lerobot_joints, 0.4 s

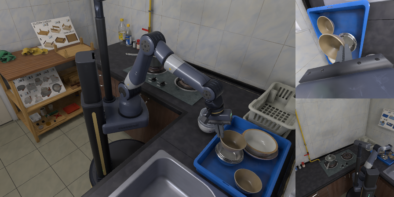R joints 60 33 70 7 57 72, 370 -484 195, 27 -26 -93, -66 65 -38, 3. Torso joints 443. Base. Camera -116 -963 818, 23 77 -59, 96 -27 2
{"j1.pos": 59.7, "j2.pos": 32.5, "j3.pos": 69.5, "j4.pos": 7.1, "j5.pos": 56.8, "j6.pos": 71.9, "grip.pos": 3, "t1.pos": 443.3, "forward.pos": 0.0, "left.pos": 0.0, "turn_left.pos": 0.0}

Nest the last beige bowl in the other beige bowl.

{"j1.pos": 60.2, "j2.pos": 48.7, "j3.pos": 49.9, "j4.pos": 1.8, "j5.pos": 58.8, "j6.pos": 85.2, "grip.pos": 0, "t1.pos": 443.3, "forward.pos": 0.2, "left.pos": -0.2, "turn_left.pos": 0.0}
